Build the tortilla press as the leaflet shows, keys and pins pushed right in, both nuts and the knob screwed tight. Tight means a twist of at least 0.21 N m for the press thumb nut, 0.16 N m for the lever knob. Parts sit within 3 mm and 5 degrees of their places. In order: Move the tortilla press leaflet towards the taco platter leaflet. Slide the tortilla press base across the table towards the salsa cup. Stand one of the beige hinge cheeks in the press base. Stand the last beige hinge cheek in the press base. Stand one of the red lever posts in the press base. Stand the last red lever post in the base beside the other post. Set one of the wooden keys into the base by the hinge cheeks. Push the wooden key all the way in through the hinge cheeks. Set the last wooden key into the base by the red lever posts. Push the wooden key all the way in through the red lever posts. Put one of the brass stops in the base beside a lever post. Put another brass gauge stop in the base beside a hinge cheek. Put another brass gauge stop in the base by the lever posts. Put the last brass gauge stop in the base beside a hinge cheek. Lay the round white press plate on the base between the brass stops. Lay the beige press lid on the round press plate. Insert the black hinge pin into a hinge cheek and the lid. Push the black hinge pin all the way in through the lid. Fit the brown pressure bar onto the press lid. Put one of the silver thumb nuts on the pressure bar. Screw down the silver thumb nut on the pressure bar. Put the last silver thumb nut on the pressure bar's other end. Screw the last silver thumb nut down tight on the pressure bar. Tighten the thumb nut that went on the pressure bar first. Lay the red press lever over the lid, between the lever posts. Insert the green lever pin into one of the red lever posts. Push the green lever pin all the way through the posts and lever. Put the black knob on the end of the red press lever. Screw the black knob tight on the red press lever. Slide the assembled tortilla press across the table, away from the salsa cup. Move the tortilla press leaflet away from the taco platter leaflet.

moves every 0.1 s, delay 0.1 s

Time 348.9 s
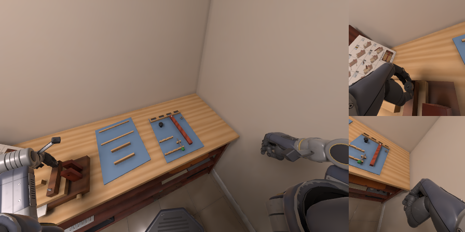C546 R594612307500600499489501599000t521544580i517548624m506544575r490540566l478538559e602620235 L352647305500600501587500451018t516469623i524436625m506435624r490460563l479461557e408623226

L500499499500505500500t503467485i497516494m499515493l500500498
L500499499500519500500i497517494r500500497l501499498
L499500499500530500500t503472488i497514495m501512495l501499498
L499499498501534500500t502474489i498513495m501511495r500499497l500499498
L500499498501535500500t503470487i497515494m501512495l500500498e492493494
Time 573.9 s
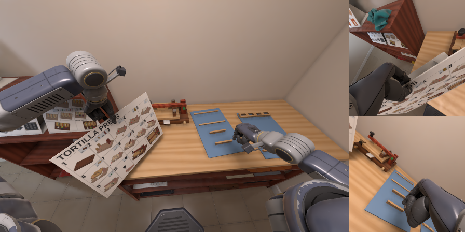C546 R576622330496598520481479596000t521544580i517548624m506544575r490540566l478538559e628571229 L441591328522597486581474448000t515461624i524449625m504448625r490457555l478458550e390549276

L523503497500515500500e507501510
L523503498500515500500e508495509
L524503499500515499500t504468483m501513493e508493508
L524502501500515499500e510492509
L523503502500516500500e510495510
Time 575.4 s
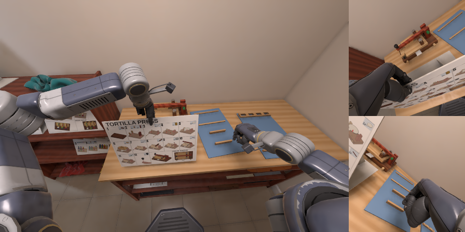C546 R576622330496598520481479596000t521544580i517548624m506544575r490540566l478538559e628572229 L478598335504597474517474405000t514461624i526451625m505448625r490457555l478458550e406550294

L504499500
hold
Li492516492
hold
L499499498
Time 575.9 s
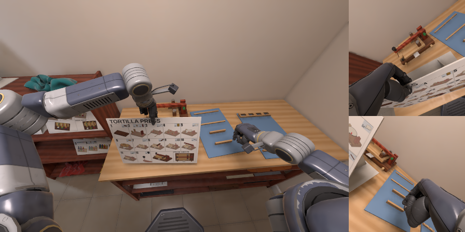C546 R576622330496598520481479596000t521544580i517548624m506544575r490540566l478538559e628571229 L479598336504597474515474404000t514461624i525451625m505448625r490457555l478458550e407550295

hold
L499502496500498500500
L499508492500494500500t505467482i493517491
L499512490500494500500
L500512493500496500500
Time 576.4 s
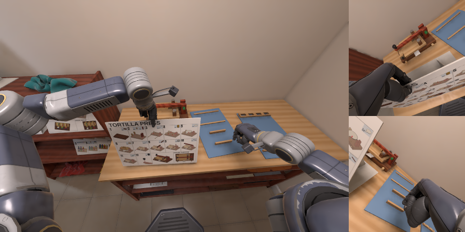C546 R576622330496598520481479596000t521544580i517548624m506544575r490540566l478538559e628571229 L479602333505597475520474406000t514461624i524450625m505448625r490457555l478458550e407551295

L500511496
L499511498500499500500
L498510504
L498507511e503502502
L498506515e502502502
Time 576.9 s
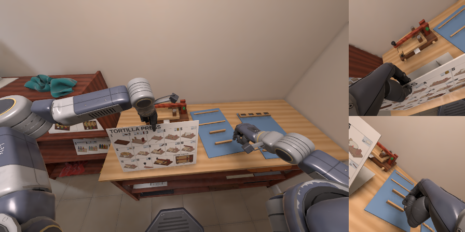C546 R576622330496598520481479596000t521544580i517548624m506544575r490540566l478538559e628571229 L479608334506597475522474406000t514461624i524450625m504448625r490457555l478458550e407554296

L498505517e504503503
L498506517e504503503
L498507517
L498507516
L498507514
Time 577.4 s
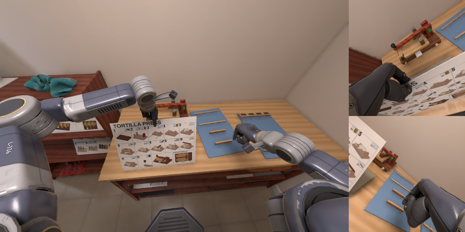C546 R576621330496598520481479596000t521544580i517548624m506544575r490540566l478538559e628571229 L478612345506597474522474406000t514461623i524450625m504448625r490457555l478458550e410556298

L498505510
L498504507
L499502504
L499501501
hold
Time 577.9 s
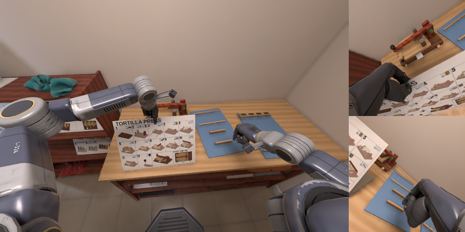C546 R576621330496598520481479596000t521544580i517548624m506544575r490540566l478538559e628571229 L477614349506597475522474406000t514460623i524450625m504448625r490457555l478458550e411558298

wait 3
L499500498
hold
Lt506468483
hold
hold
Lt503483493i497510496m501508496
Lt499500500i500501500m500501500
Lt500502500i500499500m499499500
Lt500502500i500498500m499498500
L499500498t500503499i500494500m499496499
L499500498t500507500i500489500m500492500r500501502l500501501
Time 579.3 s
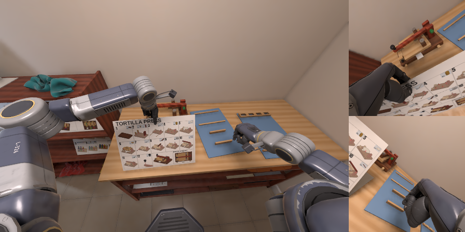C546 R576621330496598520481479596000t521544580i517548624m506544575r490540566l478538559e628571229 L477614349506597475522474406001t514463624i524447626m504445626r490457555l478458550e411558298

Lt501516501i500481499m501483499r500502506l501502505
Lt501512501i500486499m502484499r500501504l500502504
Lm502491500r500503504l500502506
Lm501499500r500501505l500501504
Lt500501500l501501504
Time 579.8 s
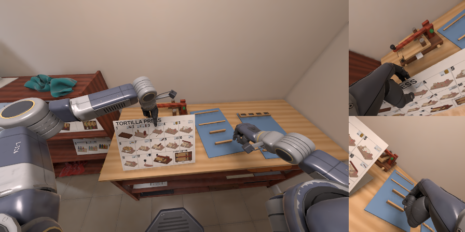C546 R576621330496598520481479596000t521544580i517548624m506544575r490540566l478538559e628571229 L477614349506597475522474406034t515477624i524429625m506427625r490460561l478461556e410558298

Lm500501500r500499503l501500502
Lr500500502
Lr500500501
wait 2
L499490501
L498479504
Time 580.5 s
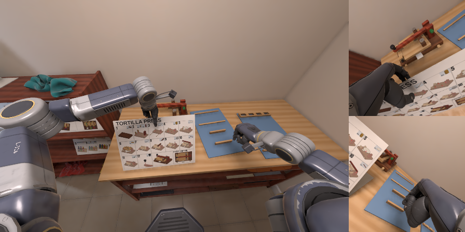C546 R576621330496598520481479596000t521544580i517548624m506544575r490540566l478538559e628571229 L477614349506597475522474406034t515478624i524428625m506428625r490460566l479461559e411557298

L498474505e504485501
L497472503t500505500i500495500m500495500
L495471495t500514500i500487500m500487500
L493470486t500521500i500480500m500480500
L491468477t500523500i499481500m500478500
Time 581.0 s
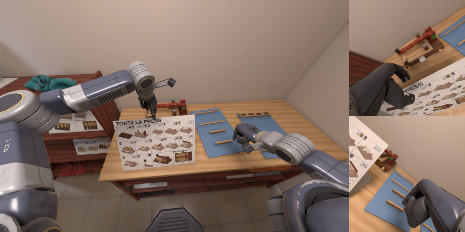C546 R576622330496598520481479596000t521544580i517548624m506544575r490540566l478538559e627572229 L476599349506597475522474406051t515486624i524420625m506420625r490460566l479461559e410550297

L490468470i500487500e487482487
L490469468i500492500e487482486
L491471470e489484487
L493477477e492489490
L495484484e496499496
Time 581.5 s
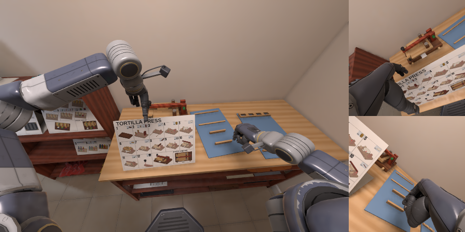C546 R576622330496598520481479596000t521544580i517548624m506544575r490540566l478538559e628572229 L471583335506597476522475406089t515506624i524401625m506401625r490460566l479461559e403542290

L497492491e499503500
Le500502501
hold
hold
Ri500501500
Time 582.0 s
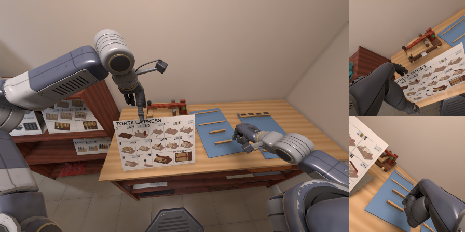C546 R576622330496598520481479596000t521544580i517548624m506544575r490540566l478538559e628572229 L471580332506597475522474406090t515506624i524401625m506401625r490460566l479461559e403542290

Rt500500508i499509503m500500504r500499501
Rt498491529i499528505m499501520r500498513l500499506
Rt496467542i500545502m498529543r499508537l500501527
Rt495449533i503542498m498555544r497545553l496525546
Rt496455514i502526496m499552527r498561541l493555539
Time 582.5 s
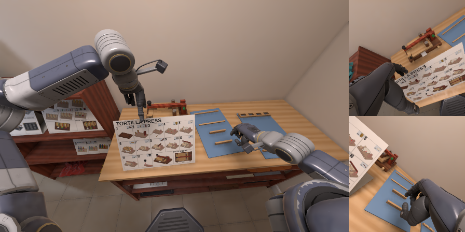C546 R576622330496598520481479596049t517516623i517590628m504569618r489550606l477540589e628572229 L471580332506597475522474406090t515506624i524401625m506401625r490460566l479461559e403542290

Rt498473500i502516496m500532507r499551516l494562514
Rt499489498i503508498m500516500l499538497
Rr500513498l500517494
hold
Rr500505499l500504498
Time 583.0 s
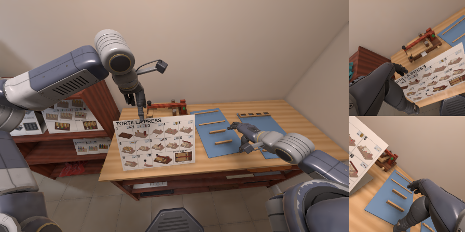C546 R576622330496598520481479596096t515488623i521606624m504606625r488606622l472603603e628572229 L471580332506597475522474406090t515506624i524401625m506401625r490460566l479461559e403542290

hold
hold
hold
hold
hold
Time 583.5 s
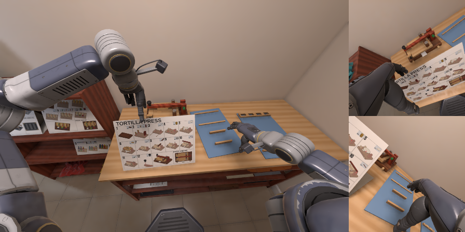C546 R576622330496598520481479596096t515488623i521606624m504606625r488607622l472605602e628572229 L471580332506597475522474406090t515506624i524401625m506401625r490460566l479461559e403542290

hold
hold
hold
hold
hold
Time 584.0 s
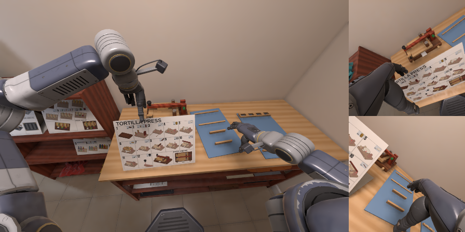C546 R576622330496598520481479596096t515488623i521606624m504606625r488607622l472605602e628572229 L471580332506597475522474406090t515506624i524401625m506401625r490460566l479461559e403542290

done
